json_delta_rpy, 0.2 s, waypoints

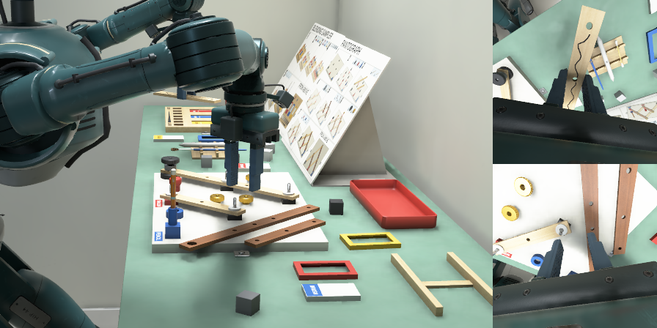R 393 -78 73, 0 0 -100, 71 -70 0, 38. L 310 412 140, 0 0 -100, 64 77 0, 25. Base. Camera 260 -1401 442, 10 96 -25, 100 -10 2

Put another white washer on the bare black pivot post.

{"right": {"position": {"x": 17.0, "y": -29.8, "z": 0.1}, "rotation": {"roll": 0.0, "pitch": 0.0, "yaw": -4.5}}, "left": {"position": {"x": 0.0, "y": 0.1, "z": -0.4}, "rotation": {"roll": -0.1, "pitch": 0.0, "yaw": -0.6}, "grip": 0.18}, "base": {"forward": -0.2, "left": 0.1, "turn_left": 0.0}}
